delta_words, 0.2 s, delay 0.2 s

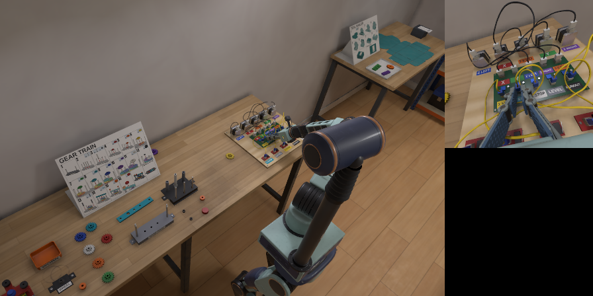R 407 1334 1447, -47 72 52, 74 0 67, 11. Base. Camera 1384, 7 71 70, 100 -9 0

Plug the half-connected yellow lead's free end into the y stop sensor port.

R right 3 up 1 near 3 tipaway 0 open 10 B500500500
